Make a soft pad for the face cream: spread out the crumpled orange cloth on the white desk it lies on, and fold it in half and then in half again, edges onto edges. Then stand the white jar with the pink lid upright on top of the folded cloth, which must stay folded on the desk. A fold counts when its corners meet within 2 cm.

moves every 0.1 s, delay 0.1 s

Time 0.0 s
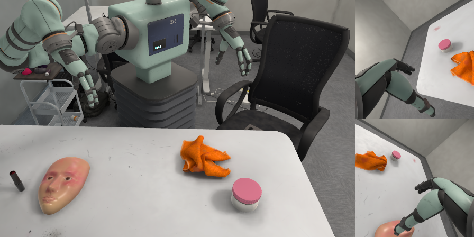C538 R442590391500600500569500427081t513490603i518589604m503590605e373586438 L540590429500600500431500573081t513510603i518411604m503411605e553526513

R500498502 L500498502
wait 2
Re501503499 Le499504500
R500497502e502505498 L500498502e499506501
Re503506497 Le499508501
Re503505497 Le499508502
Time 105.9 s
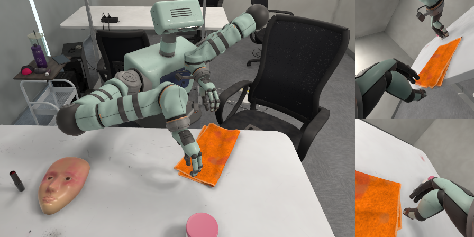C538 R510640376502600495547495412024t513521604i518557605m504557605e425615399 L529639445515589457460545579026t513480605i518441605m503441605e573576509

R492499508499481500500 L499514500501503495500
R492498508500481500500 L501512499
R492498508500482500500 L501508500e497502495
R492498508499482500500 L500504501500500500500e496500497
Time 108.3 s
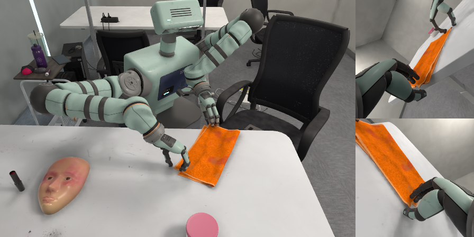C538 R499649386506600494593492465024t513521604i518558605m504557605e403607413 L531650437521588458468547582026t513480605i518441605m503441605e568578502

R501503501t500503500i500497500m500497500 L503499494t500496500i500503500m500502500
Rt500504500i500495500m500495500 Lt500494500i500505500m500505500
R502503500i500495500m500495500 L500498501i500505500
R504504499t501504500i500494500m500495500 L500498502t500494500i500506500m500505500
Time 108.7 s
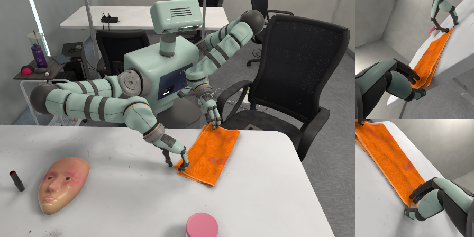C538 R499649386506600494593492465020t512522604i518555605m504554605e404608413 L531650435521588458468547582019t513476605i518444606m503444605e569580501

R504504499t501505500i500494500m500495500 L500498503t500495500i500506500m500505500
R504504499t501505500i500494500m500495500 L500498503t500495500i500506500m500505500
R504504499t501505500i500494500m500495500 L499498503t500495500i500506500m500505500
R504504499t501506500i500494500m500494500 L499498503t500495500i500506500m500505500
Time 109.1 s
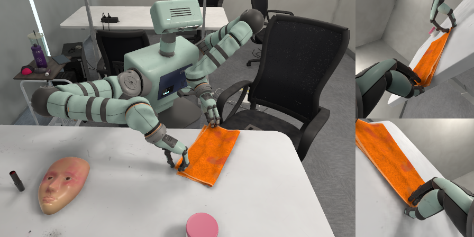C538 R501649385506600494593492465013t512523605i518548606m504549606e405609412 L531650436521588458468547582008t513471605i518451606m503450605e569579501

R504504499t501506500i500494500m500494500 L499498503t500495500i500506500m500505500
R503504499t501506500i500493499m500494500 L500498503t500494500i500507499m500505500
R503504499t501507499i500494498m500494499 L500498502t500494500i500507498m500505500
Rt501507499m500495499 L500498502t500492499m500505500
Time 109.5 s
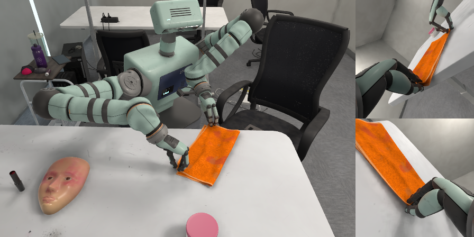C538 R501649385506600494593492465004t512527605i518543606m504543606e406610411 L531649437521588458468547582000t513467605i518455606m503455605e568578502

Rt501507499 Lt500495499i499504499m500506500
Lt500490497i499507498m501503499
Rt501504499i499499500 Lt501482494i498512495m501505497
R501502500t501511496i498494497m500497498 L500497500t503474491i498517493m501507496
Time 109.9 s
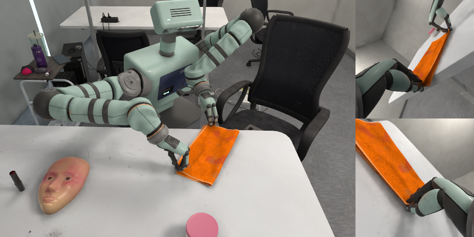C538 R502649385506600494593492465000t512530605i518541605m504538605e406611410 L531649437521588458468547582000t512467606i518456606m503459606e568578502

R501500500t502518493i498489495m500495497 L501496500t503473490i497518492m501508496
R501496500t503521492i498487494m500495497 L501494500
R501491501t503520492 L501492501
R500488502 L501491502
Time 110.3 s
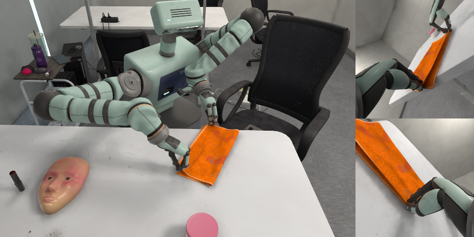C538 R502649384506600494593492465000t512532604i519541605m503536604e406611410 L531648436521588458468547582000t512465606i519457606m505458606e569578503

R500488502t503519492m501496498 L501491502
R500491502 L501493502
R500494501 L501495501
R500496501i496487494
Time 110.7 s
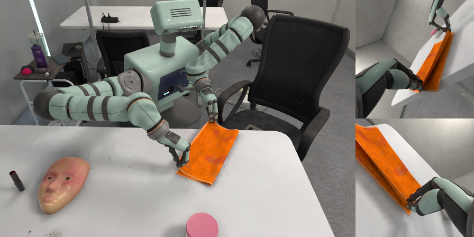C538 R502645385506600494593492465000t512534604i520541605m503536604e406610410 L531645437521588458468547582000t512465606i519457606m506458606e569576505

Rm501496498
L500499502
hold
R501497501 L500498502
R504494498500501500500 L503493500501500501500
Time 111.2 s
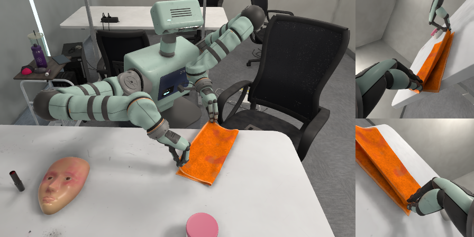C538 R503644384506600494593492465000t511534604i518541605m503536604e406610410 L531645436521588458468547582000t512465606i519457606m506458606e569576505

R509489495500502499500 L507487497502501503500
R516481492500502498500 L512480494504501505500
R522475489500503498500 L517474492506500507500
R526474487500504498500 L519472490506500507500t503475490
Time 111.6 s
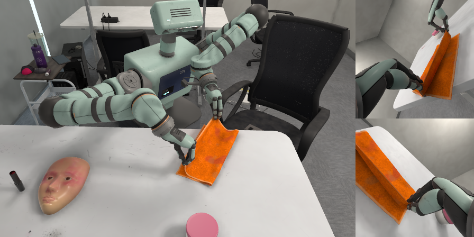C538 R508638381508600494592490462000t511534604i518541605m503536604e411614406 L535638434516591462466541585000t512464605i519458606m506458606e574576509

R527476486499503498500 L521473489505501507500m498509495
R529479486499503498500 L523476488504501506500
R531483485500503498500 L525480488504500505500
R531485485500502498500 L526483488504500505500
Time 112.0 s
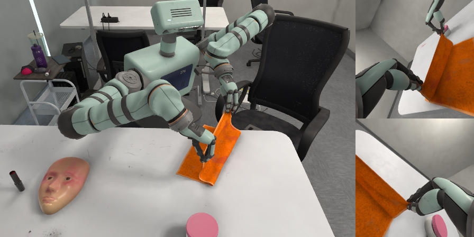C538 R521629374510599494590488458000t511534604i518541605m503536604e426618398 L544628429506595469463531588000t510464605i519459605m503457607e582578517

R527488487499502498500 L523486489503501504500
R516492493498502498500 L514491494
R503496499498501497500 L502496501500500500500
R487501506498501496500 L487503507499499499500
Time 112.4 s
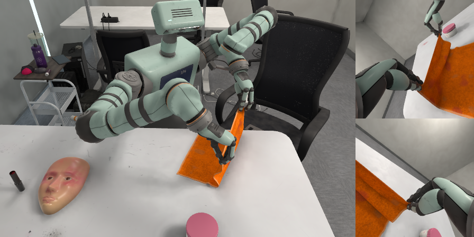C538 R530626369512599494589487456000t511534604i518541605m503536604e439618395 L552624424501596473462525589000t510464605i519459605m502457607e585580519

R474507512497501495500 L475508512497499497500
R467510514497501495500e456498513 L470511515496500496500
R466511515498501495500e453492518 L469512515497500496500
R469514515498501495500 L472515514497499497500
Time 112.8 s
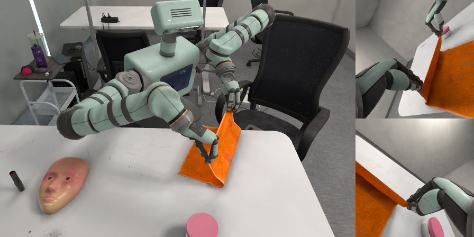C538 R522628373519598490587479455000t512534604i518541605m503536604e425618398 L543627428505595470462530588000t510463605i519459605m502457607e582578517

R473517514497501495500 L475518514497499497500
R477520512497501495500 L478521512497500497500
R480520511498500495500 L481521510497500497500
R484517509499500497500 L486517508498499498500
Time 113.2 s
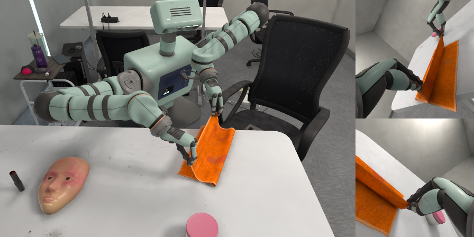C538 R509637378527595485583469454000t512534604i518541605m503536604e407611409 L531636433510593465463537586000t510463605i519459605m502458606e575575511

R489511507499500498500 L491511506498500498500
R495506505 L496505504499500499500
hold
L500499502
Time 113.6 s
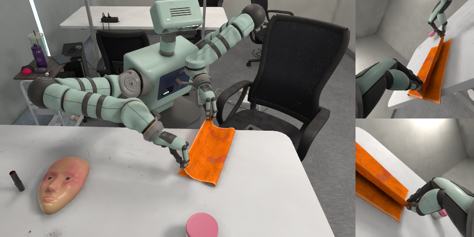C538 R505642380530594483582466455000t511534604i518541605m503536604e402604417 L528641435513592463463539584000t510463605i519459605m502458606e570575506

hold
R499499501 L499499502
R498503502 L497503504
R497507504 L495508505
R496511505 L494512506
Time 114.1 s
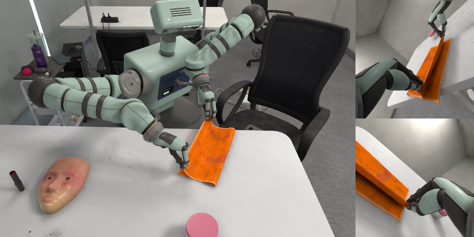C538 R505643380530594484582466455000t512534604i518541605m503536604e401604417 L527642435512592463464539585000t510463605i519459605m502458606e570576506

R495513504 L493513506
R496510503 L494511505
R497506503t503518493 L497507504i497514493
R498502502t503511496i499494497m501501500 L499503503t504486495i498507497m502502497
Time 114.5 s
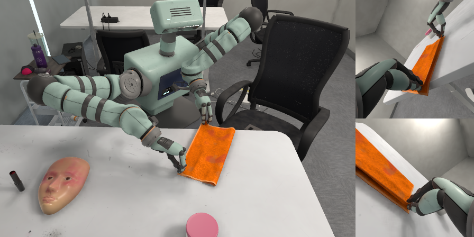C538 R503648381530594484582466455000t512534604i518541605m503536604e401602418 L524647437513592463463539584000t510463605i519459605m502458606e567577502

Rt502496499i499508500m500513501 Lt503504499i500492500m500490500
Rt501486501i499516501m499519502 Lt503516500i500483501m501481501
Rt501484501i500518500m500520501 L500498502t504516500i499481500m501485499
Rt500483501i499514499 Lt502519499i499484499m501489499
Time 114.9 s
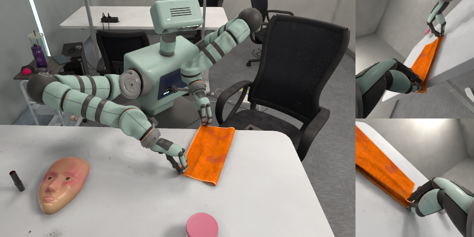C538 R503649382530594484582466455000t512533603i518545605m503542605e400602419 L524649437513592463464539584000t511464605i519455606m503452606e566577501

Rt500484501i500506500m501507500 Lt500510499i499493499m501496498
Rt501485501 Lt499505500i500498500
Rt501486501
Rt501487501 Li500501500
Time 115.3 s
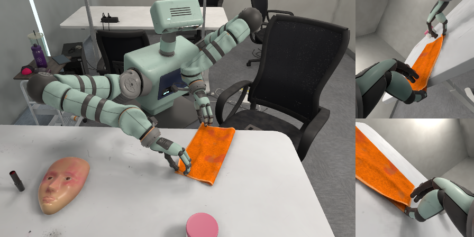C538 R503648382530594484582466455024t513523603i518560606m503559606e400602419 L524649437512592463464539584031t513482604i518438605m504439605e566577501

Rt500487502
Rt500487502
R499501502t500487502
R499501502 L499498502
hold
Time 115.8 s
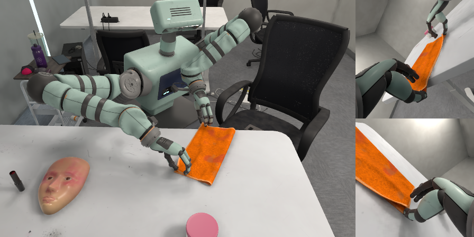C538 R503648382530594484582466455027t513520604i518560606m503559606e400601419 L524649437512592463464539584031t513482605i518440605m504439605e566577501

R499501501
Rt500488502 L500498501
R499500501
L500498502
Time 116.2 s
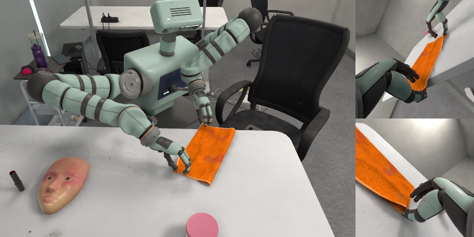C538 R502648382530594484582466455029t513518604i518560606m503559606e400601419 L524649438512592463464539585031t513482605i518440605m504439605e566577501

hold
Rt500490500
R499501502t500491500
hold
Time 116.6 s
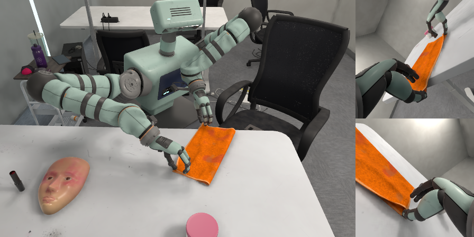C538 R502647382530594484582466455030t513517605i518560606m503559606e400601420 L524648438512592463464539584031t513482605i518440605m504439605e566577501

R500501501t499492500
Rt499493501
L500498502
R500499501t499494501 L499498503
R499497501t499495500 L498497505
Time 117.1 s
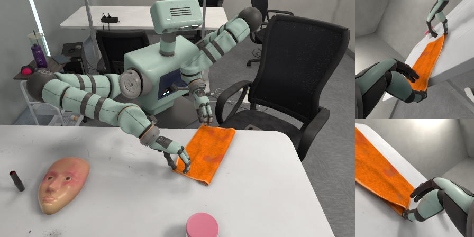C538 R502647382530594484582466455031t513516605i518560606m503559606e400601420 L524648438512592463464539584031t513482605i518440605m504439605e566577501

R497494502 L498493506501499502500
R495491505t500498500 L498488507502498504500
R494488506500503501500t500504500 L499482507503496508500
R494488506502506502500t501504499i500502499m500503499 L500478506503494511500
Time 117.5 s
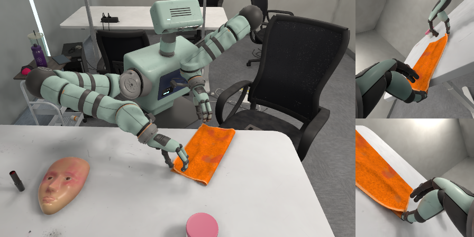C538 R501646382530594484582466455035t512512605i518560606m503559606e399598422 L523646440510593464461537585031t513482605i518440605m504439605e567576503

R498488504504509504500t501504499 L500480503503495510500
R501488501504512506500i500502500m500502500 L500486501503497507500
R502488500504514506500t500501500 L501493501
R501488500505514506500 L500497501500499501500
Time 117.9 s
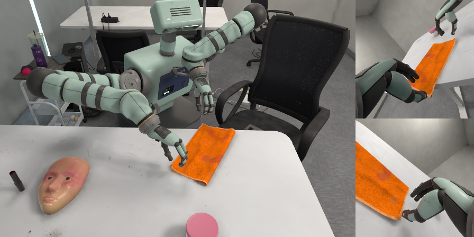C538 R499640383520597485576475440033t513516604i518562605m503562605e400599421 L522638441499595470450526583031t513482605i518440605m504439605e572575508

R500489501504511505500
R500492501502507504500
R500495502500504502500
hold
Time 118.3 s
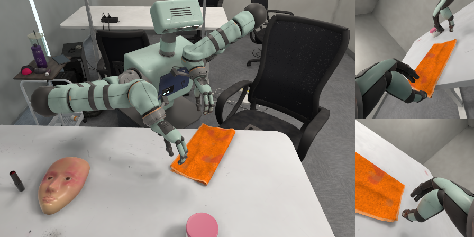C538 R500637383512598488568483429033t513517605i518562606m503562605e404608412 L522638441499595469450526583031t513482605i518440605m504439605e572575508

hold
hold
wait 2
L501499501
L501500501
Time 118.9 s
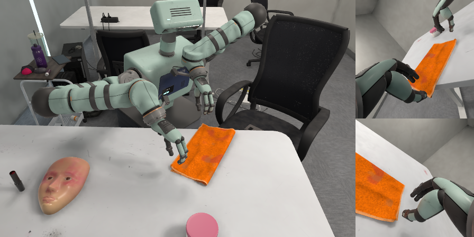C538 R499637383512598487567483428033t513517605i518562606m503562605e405609412 L522638441499595469450526582031t513482605i518440605m504439605e572575508

hold
L500499501
hold
hold
R501499501501503500500 L502497501499498502500t500505499i500495500m500495500
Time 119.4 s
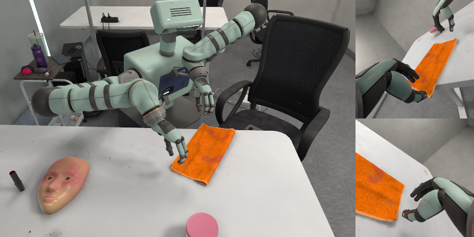C538 R499637383512598487567483428033t513517605i518562606m503562605e405609412 L522638441499595469450526582031t513482605i518440605m504439605e572575508

R503499501501507500500 L505495501498496505500
R506499501502512500500 L509493501497493507500
R508500501502515501500 L512491500495491509500t500502500
R508500501502516501500 L512491500495490511500
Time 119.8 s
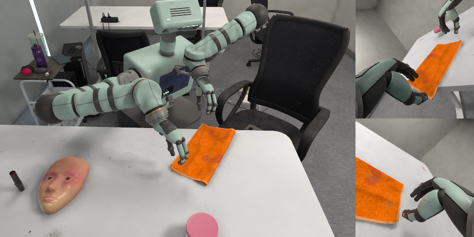C538 R501637383511599488559484421033t513517605i518562606m503562605e409613407 L524637441495594467443525578039t512487604i518435605m504434605e574576509

R508499502502517501500 L512491501495490511500
R507499502502517501500 L512490501495490511500
R507499502502517500500 L512490500495489511500
R507500501502517500500 L512491500495489510500
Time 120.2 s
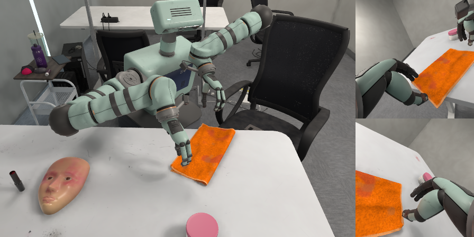C538 R504638383506599490538488408033t513517605i518562606m503562605e420617400 L529633440485589458428519567041t512487604i518435605m504434605e579578513

R507500501502517501500 L511492500495490510500
R508499501502517501500 L509493500496493508500
R508499501502517500500 L506495501497495505500
R508500502502517500500
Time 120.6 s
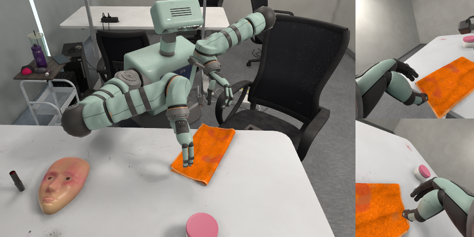C538 R507638383503600492513492401033t513517605i518562606m503562605e431614397 L534630439479584449417512555041t512487604i518435605m504434605e583580515

R507500501502517500500e522483500 L500498502e501501500
R507500501502517500500e521479502 L500498501500500500500e502504499
R506500501502517500500e519481503
R505504501502517501500e517481504
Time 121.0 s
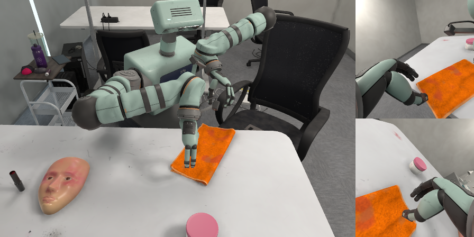C538 R511639383501600495487495401033t513517605i518562606m503562605e440607397 L535629439479583448416511552041t512487604i518435605m504434605e584580515

R502507501502516501500e515484504 L500498502
R501507502502513500500e511487504
R500505502501509500500e509489504
R499502501501505500500e505495502
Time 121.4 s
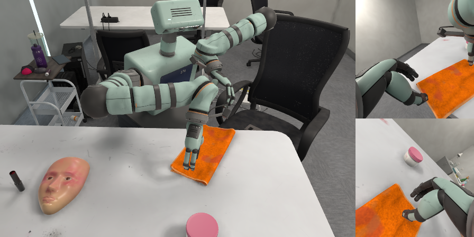C538 R512642383500600498464498407033t513517605i518562606m503562605e446599399 L535629439479583448416511552041t512487604i518435605m504434605e584581515

hold
hold
hold
hold
hold
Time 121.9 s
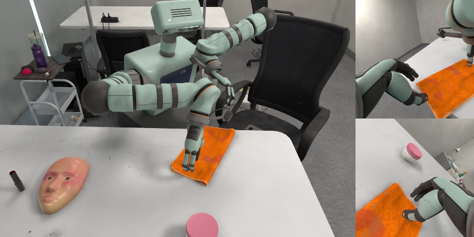C538 R512643383500600499460499408033t513517605i518562606m503562605e447597400 L535629439479583448416511552041t512487604i518435605m504434605e584581515

L499498502
hold
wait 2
R500503502
R500508502e503502499
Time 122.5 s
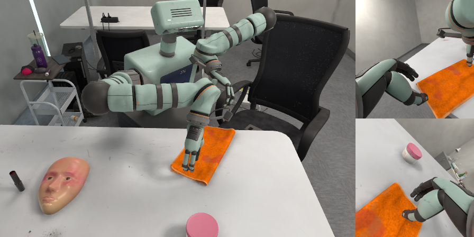C538 R512644383500600499460499408033t513517605i518562606m503562605e447597400 L535629439479583448416511552041t512487604i518435605m504434605e584581515

R501512502e502499500
R501512502e504499500
R500509502e503500500
R500505502e503500500
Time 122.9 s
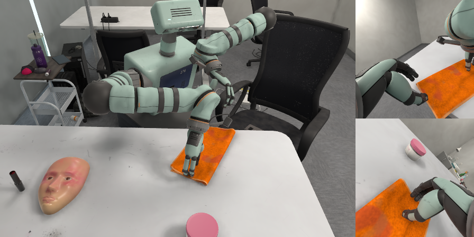C538 R512649383500600499460499408033t513517605i518562606m503562605e447597400 L535629439479583448416511552041t512487604i518435605m504434605e584580515

R500503502500500500500
Rt500503500i500496500m500497500
Rt500505500i500494500m500495500
hold
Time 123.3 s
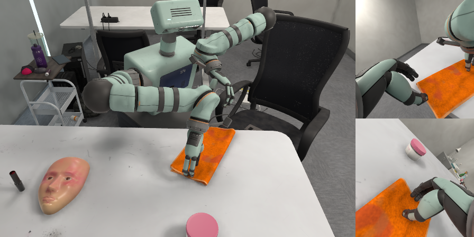C538 R512649383500600498460498408031t513518605i518561606m503561605e448597400 L535629439479583448416511552041t512487604i518435605m504434605e584581515

Rt500505500i500494500m500495500
R499503501t500505500i500494500m500495500
Rt500505500i500494500m500495500
Rt500505500i500494500m500495500
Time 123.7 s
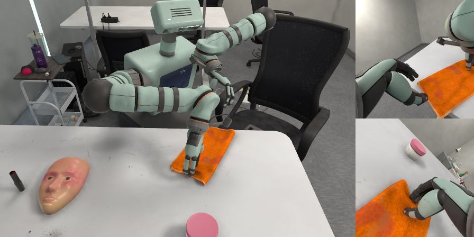C538 R512649383500600498460498408021t513522605i518556606m503555605e448597400 L535629439478583448416511552041t512487604i518435605m504434605e584581515

Rt500505500i500494500m500495500
Rt500505500i500494500m500495500
Rt500506500i500494500m500495501
Rt500506499i500494499m500495500
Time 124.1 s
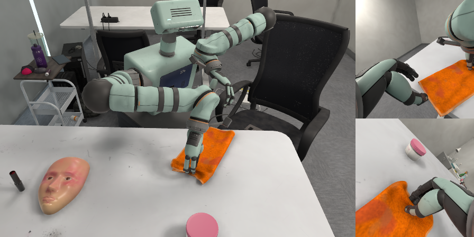C538 R512649383500600498460498408009t513527605i518548606m504549605e448597400 L535629439479583448416511552041t512487604i518435605m504434605e584581515

Rt500506499i500493499m500495500
Rt500506500i500494499m500494500
Rt500501500i500495499
Rt500507498i499495498m500498499
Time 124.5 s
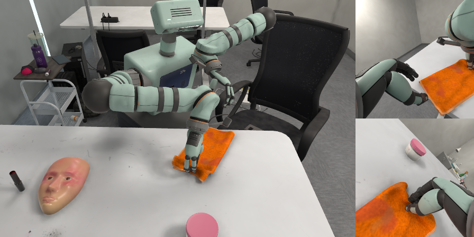C538 R512649383500600498460498408002t513530605i518544606m503545606e448597400 L535629439479583448416511552041t512487604i518435605m504434605e584581515

Rt501518493i498488495m500494497
Rt502527488i498483492m501492495
Rt503528488i498482492m501491496
hold
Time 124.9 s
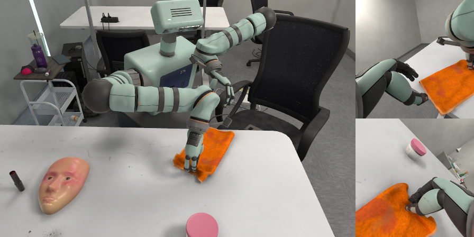C538 R512649383500600499460499408000t513531605i517543606m504543605e448597400 L535629439478583448416511552041t512487604i518435605m504434605e584581515

R499502501
R500500501m500491495
R500497501t502528487
R500494501
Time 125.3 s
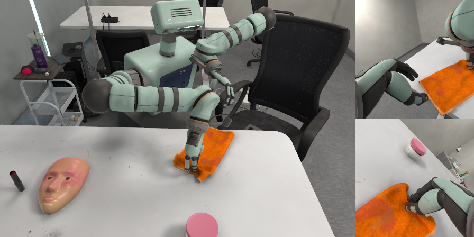C538 R512649383500600499460499408000t514530605i518542606m505543605e448596400 L535629439478583448416511552041t512487604i518435605m504434605e584581515

R500493501
R499494502
R499496502
hold
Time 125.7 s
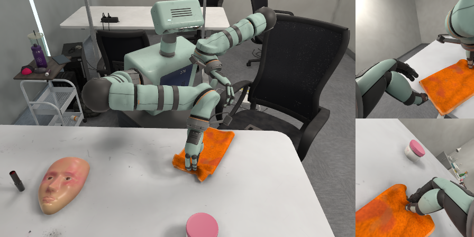C538 R512647383500600499460499408000t514530605i519542606m505543605e447596401 L535629439479583448416511552041t512487604i518435605m504434605e584580515

hold
R500498498500499500500
R500498493500498500500
R499499487500496500500
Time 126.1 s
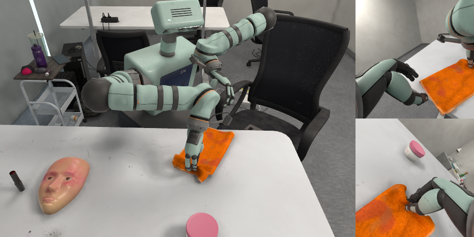C538 R512647382500600499460499408000t514530605i519542606m505543605e447596401 L535629439479583448416511552041t512487604i518435605m504434605e584581515

R499500483500495500500
R499500480499494500500
R499499480499494500500
R499498482500494500500
